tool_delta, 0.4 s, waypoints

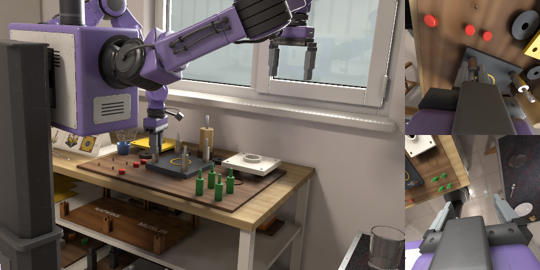R 238 97 1102, 0 100 0, 75 0 -66, 94. L -154 427 1459, 0 100 0, 40 0 92, 24. Base. Camera 515, 1 24 97, 100 -4 0

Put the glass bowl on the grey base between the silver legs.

R501499500500500500500 L502501500500500620476 B500500500
